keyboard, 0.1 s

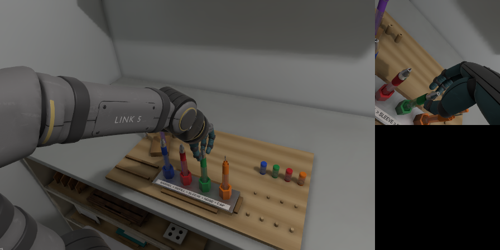R 1 396 422, 0 100 0, 52 0 85, 18, tips 13 24 104, 21 55 105, 5 54 105. Base. Camera 1354, -5 59 81, 100 9 0

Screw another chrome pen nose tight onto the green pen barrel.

> q10
